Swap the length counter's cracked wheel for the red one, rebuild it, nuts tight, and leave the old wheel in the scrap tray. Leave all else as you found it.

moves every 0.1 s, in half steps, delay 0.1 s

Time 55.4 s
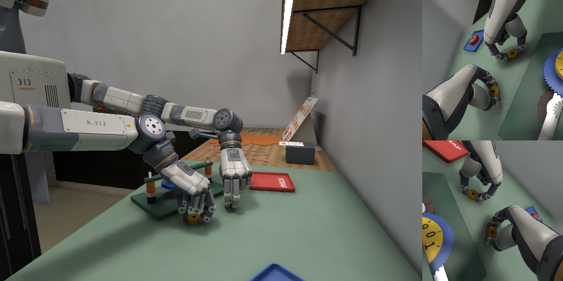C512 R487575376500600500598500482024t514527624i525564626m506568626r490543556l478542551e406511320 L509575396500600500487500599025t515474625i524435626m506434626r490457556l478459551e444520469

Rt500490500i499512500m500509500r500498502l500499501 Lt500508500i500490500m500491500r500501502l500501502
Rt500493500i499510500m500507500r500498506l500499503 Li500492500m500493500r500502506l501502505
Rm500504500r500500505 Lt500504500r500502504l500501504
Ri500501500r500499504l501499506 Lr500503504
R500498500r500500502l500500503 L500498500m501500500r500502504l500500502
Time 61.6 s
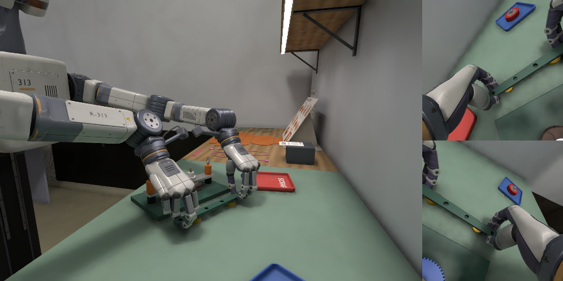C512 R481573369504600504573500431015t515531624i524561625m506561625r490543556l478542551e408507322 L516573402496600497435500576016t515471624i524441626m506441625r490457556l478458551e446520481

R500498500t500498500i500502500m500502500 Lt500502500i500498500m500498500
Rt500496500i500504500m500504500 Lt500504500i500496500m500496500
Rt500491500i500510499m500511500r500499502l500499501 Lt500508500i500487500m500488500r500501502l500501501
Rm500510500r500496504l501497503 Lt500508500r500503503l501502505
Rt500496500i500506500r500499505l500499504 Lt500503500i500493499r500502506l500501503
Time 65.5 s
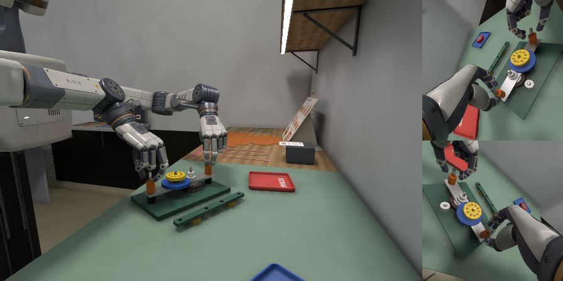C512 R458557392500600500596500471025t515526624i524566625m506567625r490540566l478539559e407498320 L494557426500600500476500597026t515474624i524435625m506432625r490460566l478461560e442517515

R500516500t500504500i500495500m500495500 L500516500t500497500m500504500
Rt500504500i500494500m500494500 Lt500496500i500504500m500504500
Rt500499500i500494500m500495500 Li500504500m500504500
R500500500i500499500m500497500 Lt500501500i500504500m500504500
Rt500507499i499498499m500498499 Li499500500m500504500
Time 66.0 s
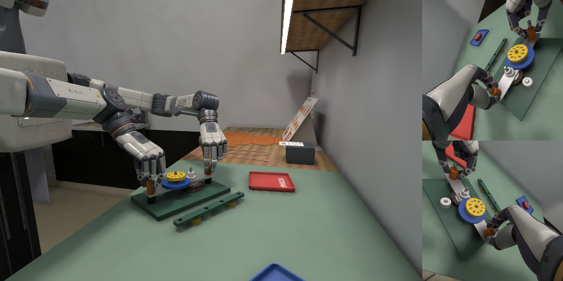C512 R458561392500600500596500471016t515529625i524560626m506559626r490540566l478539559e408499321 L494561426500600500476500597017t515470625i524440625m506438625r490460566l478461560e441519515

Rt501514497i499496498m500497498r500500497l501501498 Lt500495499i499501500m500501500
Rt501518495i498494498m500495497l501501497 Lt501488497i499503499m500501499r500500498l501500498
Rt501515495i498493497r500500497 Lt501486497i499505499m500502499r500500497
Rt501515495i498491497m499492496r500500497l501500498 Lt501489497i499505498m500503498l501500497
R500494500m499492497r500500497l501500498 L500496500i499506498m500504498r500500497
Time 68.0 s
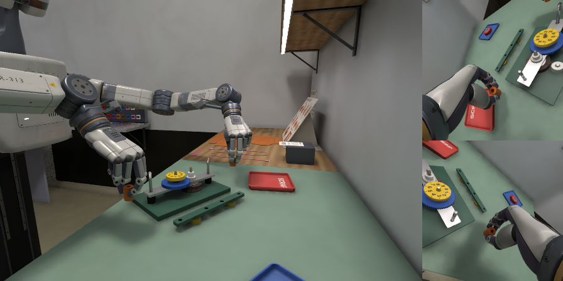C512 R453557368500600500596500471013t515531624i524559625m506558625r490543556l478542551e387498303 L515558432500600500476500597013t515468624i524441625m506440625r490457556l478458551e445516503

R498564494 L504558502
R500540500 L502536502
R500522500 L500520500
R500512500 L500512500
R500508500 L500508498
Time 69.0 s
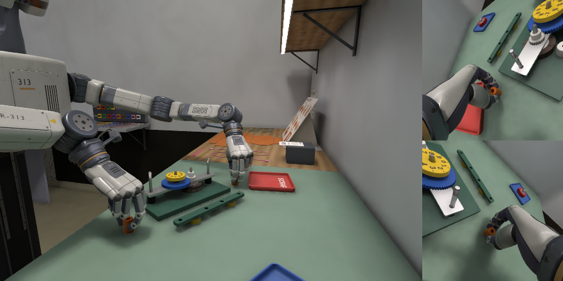C512 R452573366500600500596500471014t515530625i524560626m506559626r490543556l478542551e386506302 L516573433500600500476501597015t515469625i524440626m506439625r490457556l478458551e444522500

Rt500491499i500512499m500513499r500499502l500499501 Lt500509500i500488499m500489500r500501502l500501501
Rt500491499i500512499m500513499r500497503l500499504 Lt500509500i500488500m500489500r501503503l500500503
Rt500495500i500507500m500508500r500498506l500499503 Lt500505500i500493500m500493500r500502506l500501503
Rt500499500m501502500r500499504l501499505 Lt500501500m500499500r500501504l501503504
R500498500r500500503 L500498500r500500503l501502505
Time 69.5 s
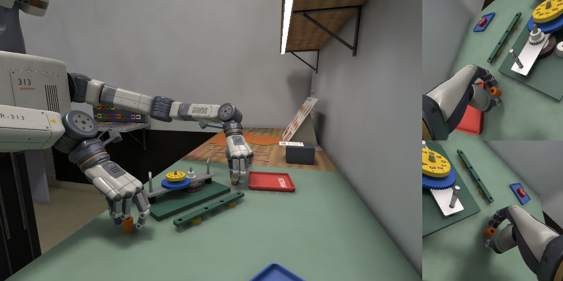C512 R452573366500600500596500471036t515521624i524572625m506572625r490540559l478540554e386506302 L516573433500600500476500597036t515479625i524428626m506428625r490460559l478459554e444522500

R500492500t500501500r500500502l500500503 L500492500r500500502l500500503
R500482500r500500502l500500502 L500482500r500500502l500499503
R500470500r500500502 L500470500r500500502l500500502
R500458502t500494500i500506500m500506500r500500502e498474496 L500458500t500505500i500495500m500494500r500500502
R502442504500510500500t500492500i500508500m500508500r500500502l501500501e508466502 L498444498500490502500t500508500i500492500m500491500r500500502
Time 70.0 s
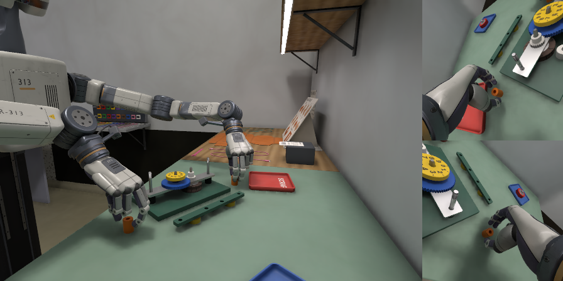C512 R452569366500600500596500471035t515522624i524572626m507571625r490540564l478540558e386504302 L516569433500600500476500597035t515478625i524429626m506429625r490460564l478460559e445520501

R502430510502520500500r500500502 L492436498500480504500r500500502
R507420528502526500500l500499501 L482426495500474504500
R511420546502530498500 L468422491498470502500e495462548
R518436568502530498500 L448432483498470502500
R520456581504530500500e584472574 L431452480498470504500
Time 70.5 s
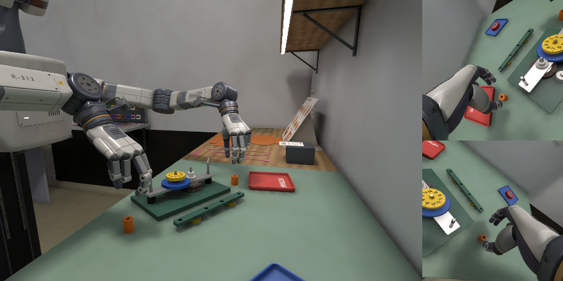C512 R454552371501600502589500455050t515514624i524579626m507579625r490540566l478539560e393496307 L512552431499600499460500592051t515486625i524421626m506420625r490460566l478461560e445513508

R522478587504528500500 L427474476498470504500
R520492581502528498500 L431490478498472504500
R514506562502524498500 L448506483498476504500
R509512538502520498500 L468512489498480504500
R506514516 L486514494
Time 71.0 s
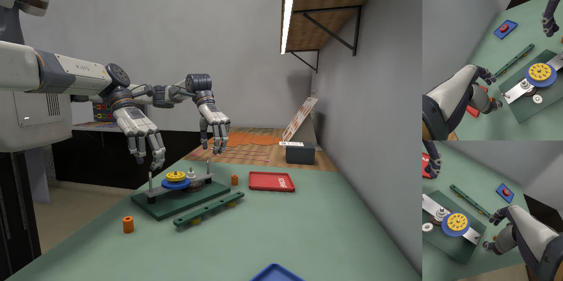C512 R458546390503600504576500435051t515514624i524579626m507579625r490540566l478539560e412494326 L496546426497600497439500579051t515486625i524421626m506420625r490460566l478461560e442509517

R502510506500504500500 L494510496500496500500
hold
R500502500
hold
hold
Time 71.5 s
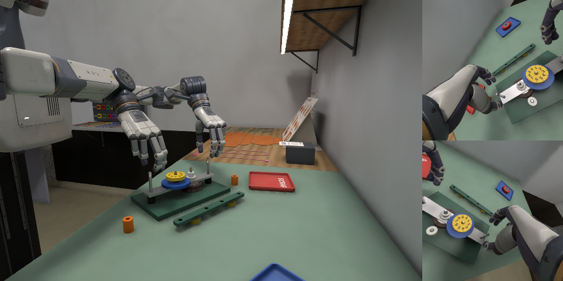C512 R459548393504600504572500431051t515514624i524579626m507579625r490540566l478539560e414495329 L494548426496600497435500576051t515486625i524421626m506420625r490460566l478461560e442510518

hold
R500514500 L502514500
R500530500 L502532500
R500550500 L500550500
R500560500t500506500i500495500m500495500e502526502 L500560500t500493500i500505500m500505500e496516502
R500562500 L500560500e496522500
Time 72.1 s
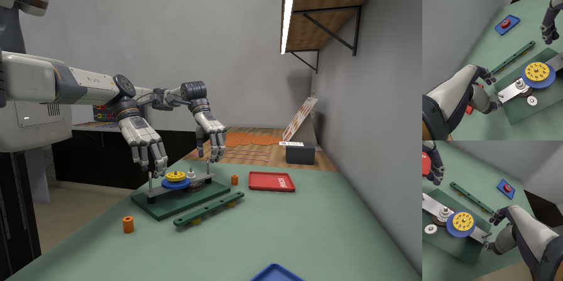C512 R459553392504600504573500431051t515514624i524579626m507579625r490540566l478539560e414498329 L494554425496600497435500576051t515486625i524421626m506420625r490460566l478461560e441513518

R500554500i500494500m500495500 L500556502i500506500m500505500
R500542500t500504500i500494500m500495500 L498544500t500495500i500506500m500505500
R500528500t500503500i500494500m500495500 L500528500t500495500i500506500m500505500
R500514500t500503500i500494500m500495500 L500514500i500506500m500505500
Rt500499500i500494500m500495500 Lt500501500i500501500m500505500
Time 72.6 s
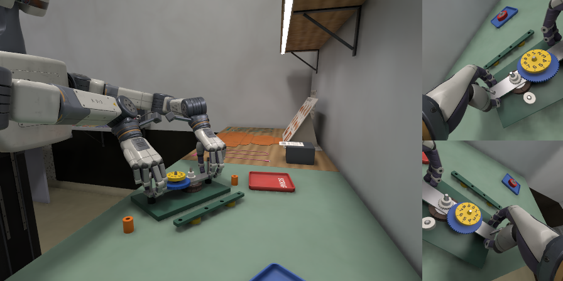C512 R459566392504600504573500431035t515521624i524570626m507571625r490540566l478539560e414505330 L494566426496600497435500576035t515478625i524429626m506429625r490460566l478461560e440518518

Ri500499499m500495500 Lm500505500
Rm500495500 Lt501494499i500504499m500501499
Rt500504499i499496499m500499499 Lt501484497i499508499m500503499r500500498l501500498
Rt501512498i499492499m500497498r500501498l501501498 Lt502477495i499510498m500505498r500500497
Rt501519496i499489498m499493497r500500497 Lt502478494i499511497m499508497l501499497
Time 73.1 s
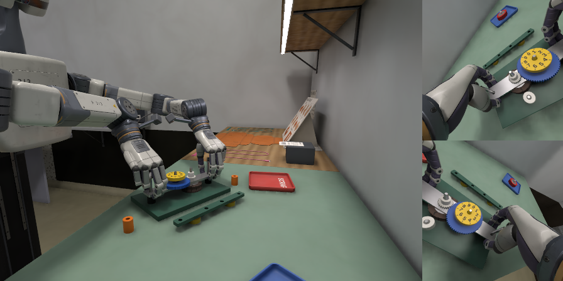C512 R459566392504600504572500431034t515519624i524569625m507567626r490540566l478539560e414505330 L494567426496600497435500576033t515478625i524431626m506431625r490460566l478461559e440518518

Rt501520496i499489497m499492497l501501497 Li499512497m499509497r500500497
R500494500r500500497 L500494498r500500497l501500498
R500482500i498489497r500500497l500500498 L500482498r500500497l500500498
R500464500r500500497l500500498 L500462500i498512497r500500497l500500498
R500446500r500500497l500500498 L500444500
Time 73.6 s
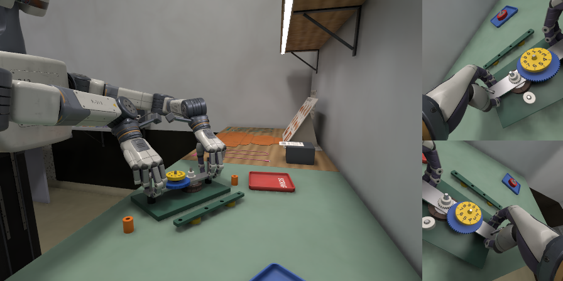C512 R459564392503600504572500431031t515521624i524567625m506567625r490540562l479540556e414503329 L494565425496600497435500576031t515477624i524431626m506432625r490460561l479460555e440517518

R500430500e498458498 L500430500r500499497l500499498e504484498
R498424500r500501497l500501498e498454498 L500424500e508462498
R510430490e494462492 L510430490
R527452471e488474484 L527450471r500499498l500499498
R549472447i499488497r500501498l500501498 L547474449
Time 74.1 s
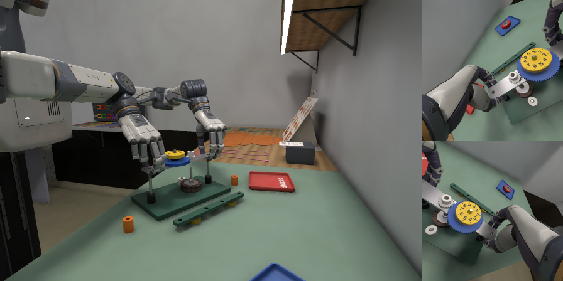C512 R459549392504600504573500431031t515521624i523567625m506567625r490541558l479541553e414495329 L494549425497600496435500576031t515477624i524431626m506431625r490459558l479459553e442510518

R562494430 L562494432
R568514426 L568514428500498500500t501479495r499499499
R566534428500498500500r499501499 L566532428
R556554438e490524486 L556554440
R545572453e494530490 L545572453
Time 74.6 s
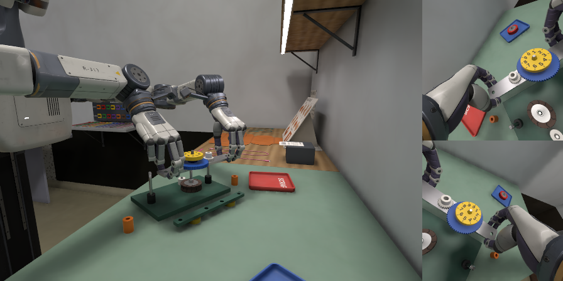C512 R474549376503600504573501431031t515521624i524567626m506567625r490542556l478542551e409496322 L509549409496600497435500576031t515477625i524431626m506431625r490458556l478458551e448509496

R531582469 L531584469
R516580484 L518580484
R506566494 L506566496
R500540500 L502542500
R500522500 L500522502
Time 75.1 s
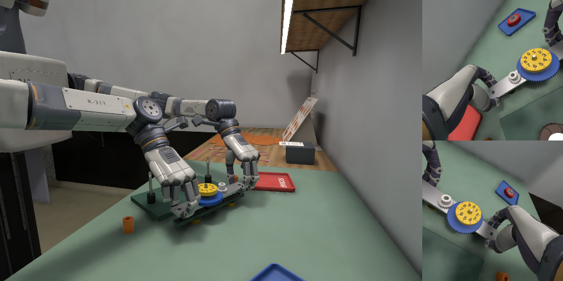C512 R482568368503600504573501432031t515521624i524567626m506567625r490542556l478542551e408505321 L516568402496600497435500576031t515477625i524431626m506431625r490458556l478458551e446518482

R498512500 L498512500
R500508500 L500508500
R500504502 L500506500
Rt500509498i499494499m500496499 Lt501489498i499506499m500504499
R498500500t501500500i500499500m500500501 Lt501500500i500500501m500501500
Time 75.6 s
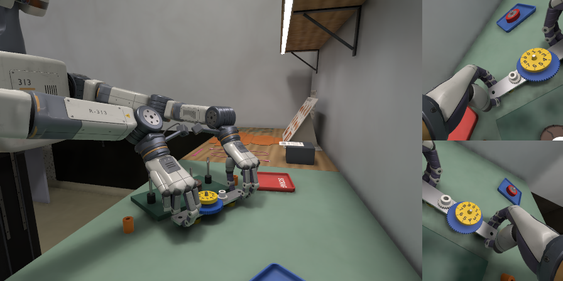C512 R482571368503600504573500432031t515521624i524567626m506567625r490542556l478542551e408507321 L516571402496600497434500576031t515477625i524431626m506431625r490458556l478458551e446519481

Rt500498500i500502500m500502500 Lt500502500i500498500m500498500
Rt500496500i500504500m500504500 L500500500t500504500i500496500m500496500
Rt500491500i500513500m500512500r500499502l500499501 Lt500509500i500489499m500489500r500501502l500501501
Rm500511500r500498506l500500503 Lr500502506l500501503
Rt500497500i500507500r500500505l500499504 Lt500505500i500494500r500501505l500501503
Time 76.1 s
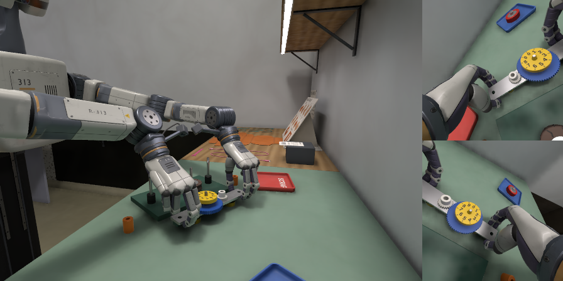C512 R481571368503600504573500432041t515516624i524573626m506572625r490542556l478542551e408507321 L516571402496600497435500576041t515482625i524426626m506426625r490458556l478458551e446520482

Rr500499503 Li500499500m500498500l501501506
R500498500t500502500r500500502l501498505 Lr500500502
R500492500r500500502l501498503e500486498 Lt500499500r500500502l501501504
R500484500r500500502l501499503e500484498 L500498500r500500502l500501502e502490502
R500472500r500500502 L500486500r500500502e502486504
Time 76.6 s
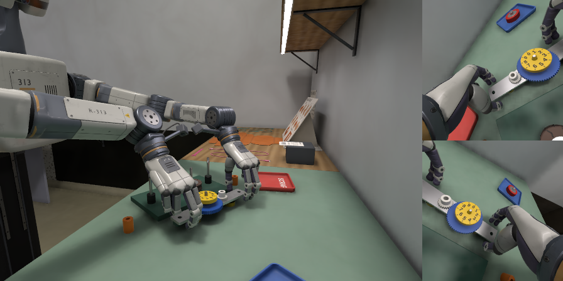C512 R481570368503600504573500432052t515513624i524580626m506580625r490541562l478539558e408506321 L516571402496600497435500576052t515487625i524420626m506420626r490459562l479460558e446520482

R500464500r500500502l500500502 L500472502r500500502l500500501
R500456500r500500502l500500501 L498456500r500500502
R504450496t500494500i500506499m500506500r500500502 L498440502500496500500t500506500i500494500m500495500r500500502
R521456473504504496500t500487500i500513499m500514500 L486434506496480504500t500514500i500487500m500487500
R540470445508510492500i500512500 L470436515494460506500
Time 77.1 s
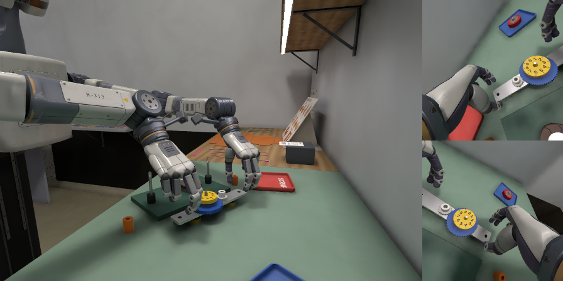C512 R482561368503600504573500432054t515512624i524581626m506581625r490541565l478539560e408501320 L516563402496600496434500575053t515487625i524419626m506419626r490460565l478461559e447515483

R556482420512514488500e481494479 L445448524490448508500
R564492412512514488500 L423464530490444508500
R567496404512516488500 L409480539488442508500e490488582
R567500408510516488500 L407490539488442506500
R567502408510516486500 L411498536486444504500
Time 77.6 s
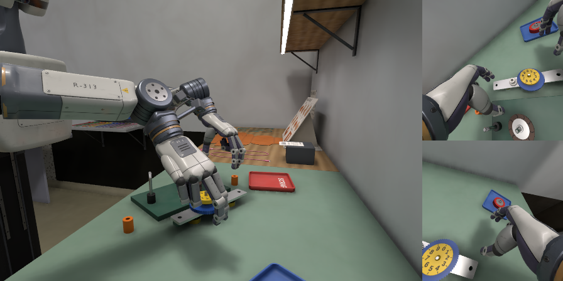C512 R496556350513598512565501424078t515500624i524593626m506594625r490541566l478539560e404501316 L501551408495599486409501541078t515500625i524407626m506407626r490460566l478461559e447510501

R567506408510514486500 L417506532488446504500
R567510406510514486500 L437512526490452504500
R569512408508516484500 L458514515492460502500
R566520412508516484500e523518529 L480514509494476502500
R560526422508514486500 L492512502
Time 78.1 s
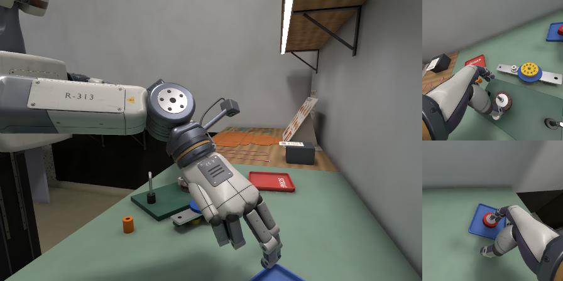C512 R515558324528594518553500415078t515500624i524593626m506594625r490541566l478539560e407506320 L482552415502597474400501495078t515500625i524407626m506407626r490460566l478461559e444514509

R542532443506512488500
R525532467504510488500
R512524486502508492500
R504514496
hold
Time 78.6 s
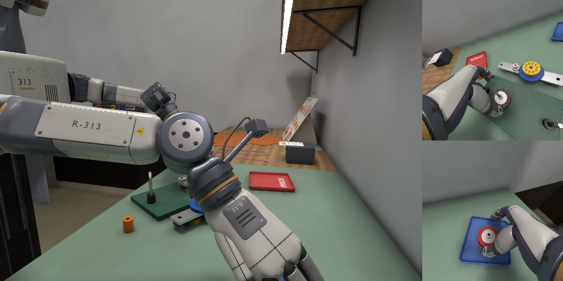C512 R523564313537591519546500411078t515500624i524593626m506594625r490541566l478539560e411511326 L482553415502596474400500494078t515500625i524407626m506407626r490460566l478461559e444515509

R500502502500500500500
hold
hold
R498508500 L500514500
R498516500 L500530500
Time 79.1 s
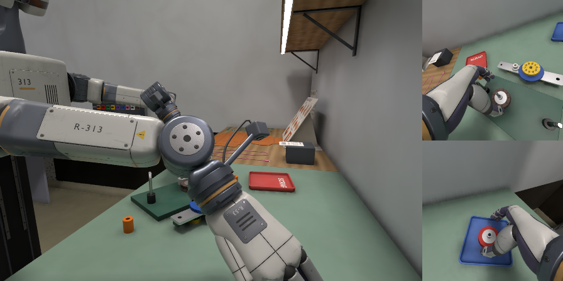C512 R524565314538591519546500411078t515500624i524593626m506594625r490541566l478539560e411511326 L482553415502596474400500494078t515500625i524407626m506407626r490460566l478461559e444515509

R498524498 L500546500e496518500
R500526500t500505500i500496500m500495500 L502554500t500497500i500503500m500505500e496518500
R500526500 L500554500
R500524500t500505500m500495500 L500552500t500497500i500503500m500505500
R500518500t499505500i500496500m500495500 L500536500500500500500t500497500i500503500m500505500
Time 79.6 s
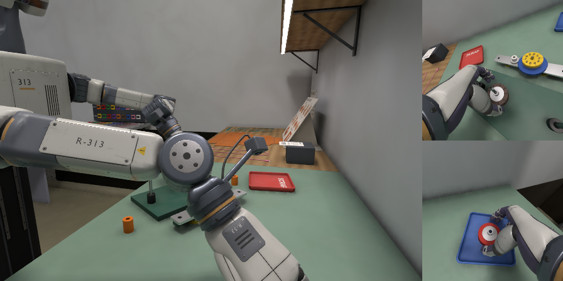C512 R523571314538591519546500411070t516504624i524590626m506589625r490541566l478539560e411514327 L482565415502597474400500494073t515498625i524410626m506411626r490460566l478461559e443519509

R500512500t499505500m500495500 L500528500t500497500i500503500m500505500
R500506500t500505500i500496500m500495500 L500512500i500503500m500505500
Rt500504500i500496500m500495500 Lt500497500i500503500m500505500
Rt500499500i500496500m500495500 Lt500497500i500503500m500505500
Rt500499500i500496500m501500500 Lt500497500i500504500m501500500
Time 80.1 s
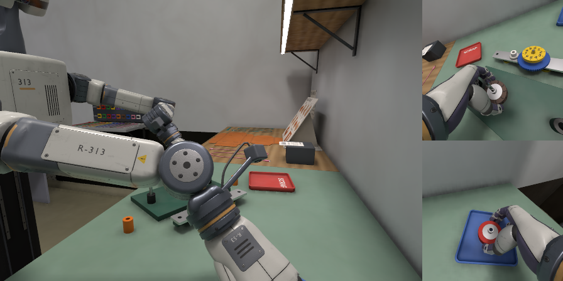C512 R523573313538591519546500411060t515509624i524584626m506583625r490541566l478539560e411515327 L482570415502597474400500494063t515494625i524415626m506418626r490460566l478461559e442522509

Ri500496500m500501500 Lt500497500m500499500
Ri500499500 Lt500502500i500504500
Rt500507500i499498500m500496500r500500499 L500500500i500504500
Rt501514499i499495499m500493499r500500497l501500497 Li500504500
Rt501519498i499492499m500490498 Lt501495499i500501499m500503499
Rr500500497 Lt501487499i500504499m500506498r500500497l501500498
Rt501519498i499490499m500490498r500500497l501500497 Lt501481499i499507499m500509498
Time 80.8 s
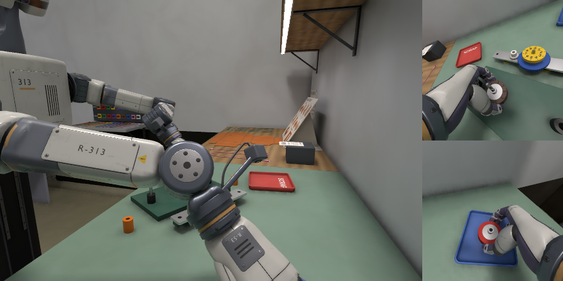C512 R523573313538591519546500411057t515510624i524582625m506582625r490540564l479539557e411515327 L482570415502597474400500494061t515494625i524419626m506417626r490460566l478461559e442522509

Lt501484499i499508500r500500497l501499497
Rr500500497 Lt501482498i499511499m500510498r500500497
R500488500i500490499r500501497l500500498 L500492500l501500498
R500474502 L500480500m500510499r500500497l500500498
R496450510500492500500 L500460500l500500498
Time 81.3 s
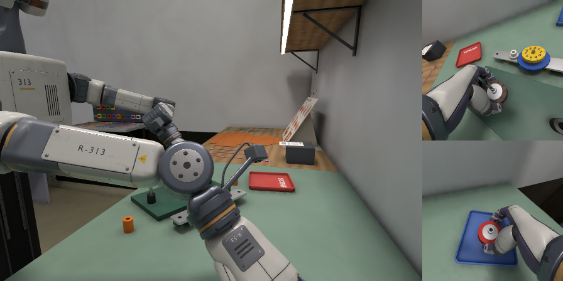C512 R523573314537591519546500411057t515510624i524582625m506582625r490540560l479539554e411515327 L482570415501597474400500494057t515491624i524419625m506419625r490460562l479460556e442522509

R489432522500484500500r500501498l500501498e481464465 L500444500r500499497l500500498
R479428545500478500500e473460457 L498430500
R470436571500474500500e469466457 L498426500r500499497l500499498
R464450589500472500500r499501499l500501499e469476463 L512434506500498500500
R461460597502472500500e471484469 L532446511500496500500
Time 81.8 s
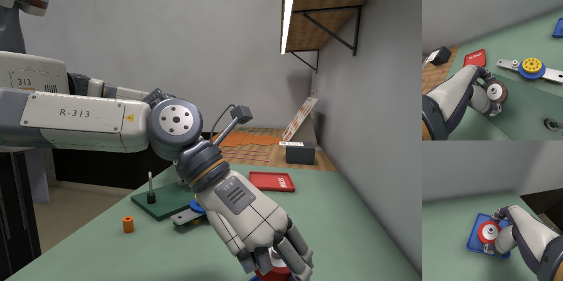C512 R520558323535591524558500418057t515510624i524582625m507582625r490542557l479540552e406507319 L482556415502597474400500494056t515491624i524420625m506420625r490459558l479460553e444516509

R459470599502472500500e479484477 L559464520500492500500r500499499l500499499
R459478603500472500500 L579478528500492500500
R461482603500472500500 L587490534500492500500e502488500
R459486603502472502500 L589496534500492500500e502488498
R459490603502472502500 L589498534500492500500e504488492
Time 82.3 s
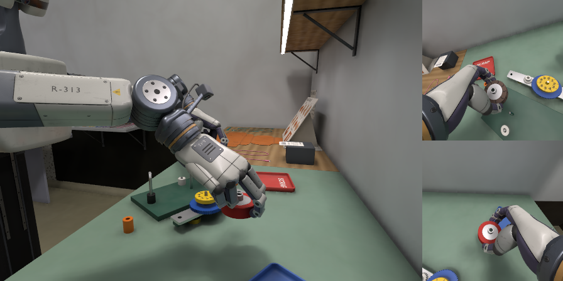C512 R509550348528591532576499435057t515510624i524582625m507582625r489542556l478541551e401504313 L497548421503597474401500488057t515491624i524420625m506420625r490458556l478458551e445511509

R459492603500472500500 L589500532500492500500
R459494603500472500500 L591504531500492498500
R459496605500472500500 L589508532500492498500
R459496603500474502500e516496516 L589514534500492498500
R459496605500472500500e519498519 L587520532500490498500
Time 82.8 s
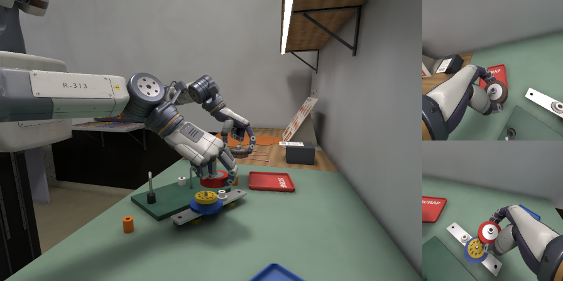C512 R498548375519591537589500455057t515510624i524582625m507582625r489542556l478541551e402504315 L520548429504597475402499482057t515491624i524420625m506420625r490458556l478458551e446510505

R459498605502472500500e521498521 L583532530500490498500
R459500605502472500500 L577544526500492498500
R459504599500474502500 L561562520500492500500
R463500595500474500500 L544564515500492500500
R468506579500476500500 L524560509500492498500
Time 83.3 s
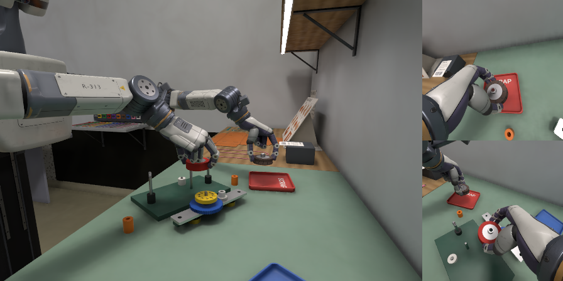C512 R487548401510591541597500477057t515510624i524582625m507582625r489542556l478541551e408503321 L541557436506597475403499475057t515491624i524420625m506420625r490458556l478458551e447512494

R478510557500478500500e517502522 L510546504500494498500
R487510530500486500500 L502528500500496498500
R494510510502494500500 L500516498
R498506502 L500508498
R500504500
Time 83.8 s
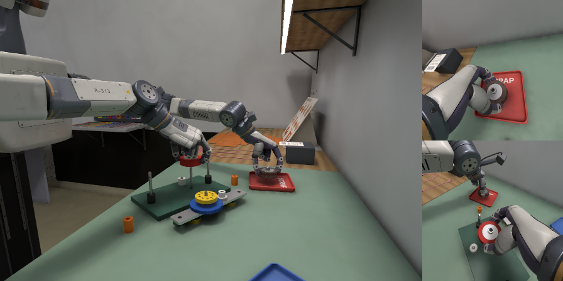C512 R482551414503591542600500492057t515510624i524582625m507582625r489542556l478541551e411505325 L544568438508596475405500470057t515491624i524420625m506420625r490458556l478458551e447517489

hold
L500500502
hold
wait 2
R500500498
R500504498
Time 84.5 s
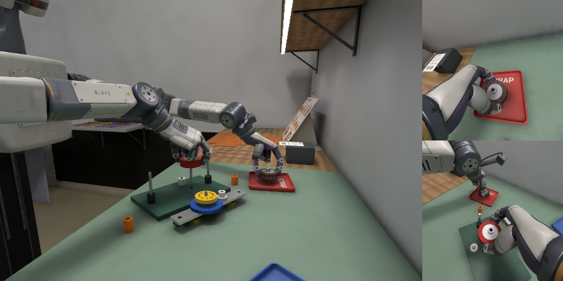C512 R482551414503591542600500492057t515510624i524582625m507582625r489542556l478541551e411505325 L544569437508596475404500470057t515491624i524420625m506420625r490458556l478458551e447517488

R500510498
R500514500
R500514500
R500512500
hold
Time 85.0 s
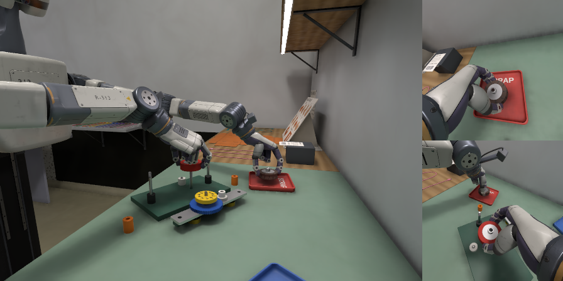C512 R482554414503591542600500492057t515510624i524582625m507582625r489542556l478541551e411507325 L544569437508596475404500470057t515491624i524420625m506420625r490458556l478458551e447517488

hold
hold
R498512500 L498502500
R498526500 L498508500
R500540500 L500512500
R502544500e498520502 L500512500
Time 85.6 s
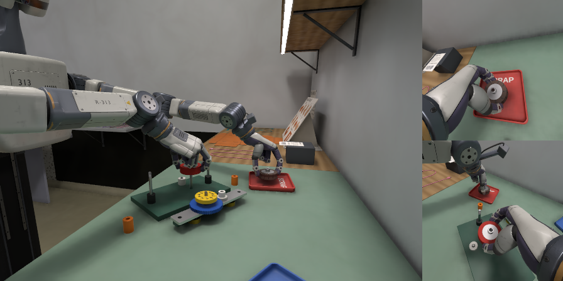C512 R482557414503591542600500492057t515510624i524582625m507582625r489542556l478541551e411509325 L544569438508596475404500470057t515491624i524420625m506420625r490458556l478458551e447517488

R500548500e500520506 L500512500
R498542500 L500510500
R498536500 L500508498
R500524500 L500506498
R500514500 L498504500
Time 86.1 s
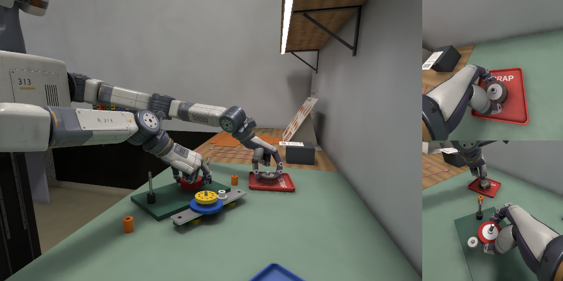C512 R482568414503591542600500492057t515510624i524581625m507582625r489542556l478541551e410514326 L544572438508596475405500470057t515491624i524420625m506420625r490458556l478458551e446518487

Rt502514499i499493500m499493499l500501500 L498502500t501486499i499507499m500507498r500499499
Rt500505500i500498500m500497500l500501500 Lt500495500i500502500m500503500r500499500
Rt500499500i500501500m500501500l500499500 Lt500501500i500499500m500499500r500501500
Rt500497500i500503500m500503500l500499500 L500498500t500503500i500497500m500497500r500501500
Rt500495500i500505500m500505500 Lt500505500i500495500m500495500
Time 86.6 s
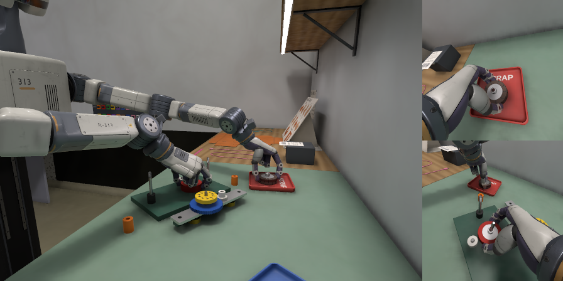C512 R482570414503590542600500492059t515509624i524582625m506582625r489543556l478542551e410515326 L544573437508596475404500470059t515492624i524419625m506419626r490457556l478458551e446519487

Rt500490500i500511500m500511500r500500502l501498502 Lt500510500i500487500m500487500r500501504l501502502
Rt500493500i500509500m500509500r500498506l501499505 Lt500507500i500490500m500489500l500501503
Rr500499505l501499504 Lt500503500m500493500r500501508l501502506
Ri500501500r500499502
R500492500r500500502l501500502 L500494500l500500503
